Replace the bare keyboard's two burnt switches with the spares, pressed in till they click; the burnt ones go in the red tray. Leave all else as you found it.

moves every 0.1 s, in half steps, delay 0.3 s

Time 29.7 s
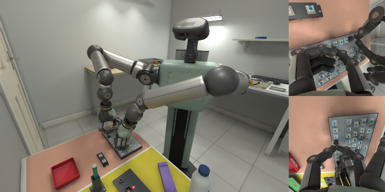C524 R454623400500600500578500563011t500484646i523604628m500512646r477603629e426523462 L466628390457587525467459585000t500500646i523489608m500488608r477489608e563532350

Rt500485495 L502498501
Rt500491497
Rt500498498i500501499m500503498r500504496 Lt500499500
Rt500499499m500494502
Rt500515506m500485505
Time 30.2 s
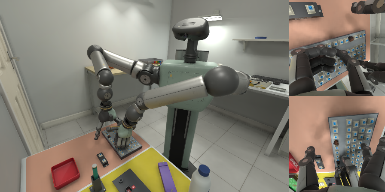C524 R454624400500600500578500563126t500426646i523603629m500573647r477602630e426523462 L466628390457587525467459585000t500501645i523489608m500488608r477489608e563532350

Rt500524507m500485504
Rt500523507m500484504
Rm500484503
Rt500511502m500484502r500503497
Rm500484501
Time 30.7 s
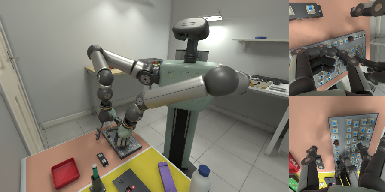C524 R454624400500600500578500563105t500439651i523604628m500561650r477602629e426523462 L466628390457587525467459585000t500500645i523489608m500488608r477489608e563532350

Rt500506500m500484500
Rt500505500m500485500
Rt500506499m500488499
Rt500508499m500491498
Rt500508498m500494498
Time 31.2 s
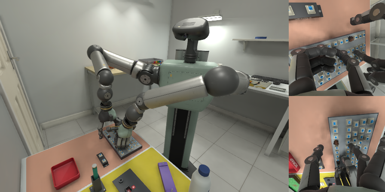C524 R454624400500600500578500563067t500453653i523604628m500538653r477603628e426523462 L466628390457587525467459585000t500500645i523489608m500488608r477489608e563532350

Rt500493496i500499501m500518498r500499501
R502496501500496500500t500483493m500531496
R502492501501490498500t500486494m500525496
R502490501501482498500t500495495m500509496
R499492502503478499500t500504497m500497498
